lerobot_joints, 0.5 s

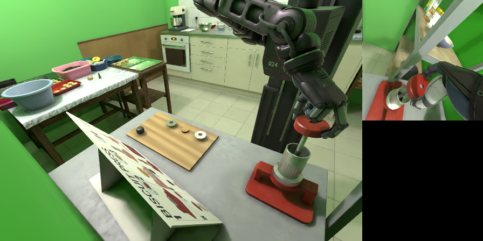R joints 116 1 -106 95 107 -37 14, 402 207 1094, -1 -1 -100, 22 98 -1, 54, tips 12 7 105, 20 74 106, 5 73 105, -9 36 47, -18 35 42. Torso joints 698. Base. Camera 789 268 1327, -47 -66 -58, -78 62 -7
{"j1.pos": 115.6, "j2.pos": 1.5, "j3.pos": -106.4, "j4.pos": 95.3, "j5.pos": 106.8, "j6.pos": -37.5, "j7.pos": 14.1, "grip.pos": 67, "thumb_x.pos": 12.2, "thumb_y.pos": 7.1, "thumb_z.pos": 104.7, "index_x.pos": 19.7, "index_y.pos": 73.5, "index_z.pos": 105.6, "middle_x.pos": 4.7, "middle_y.pos": 73.1, "middle_z.pos": 105.2, "ring_x.pos": -8.5, "ring_y.pos": 35.7, "ring_z.pos": 47.2, "little_x.pos": -18.3, "little_y.pos": 35.4, "little_z.pos": 42.4, "t1.pos": 697.9, "forward.pos": 0.0, "left.pos": 0.0, "turn_left.pos": 0.0}

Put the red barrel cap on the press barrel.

{"j1.pos": 115.2, "j2.pos": 1.2, "j3.pos": -107.1, "j4.pos": 95.8, "j5.pos": 105.3, "j6.pos": -36.3, "j7.pos": 14.7, "grip.pos": 48, "thumb_x.pos": 13.5, "thumb_y.pos": 21.6, "thumb_z.pos": 103.5, "index_x.pos": 19.2, "index_y.pos": 66.5, "index_z.pos": 105.7, "middle_x.pos": 4.6, "middle_y.pos": 65.2, "middle_z.pos": 104.2, "ring_x.pos": -8.8, "ring_y.pos": 35.1, "ring_z.pos": 47.2, "little_x.pos": -17.8, "little_y.pos": 35.0, "little_z.pos": 42.7, "t1.pos": 697.9, "forward.pos": 0.0, "left.pos": -0.1, "turn_left.pos": 0.0}
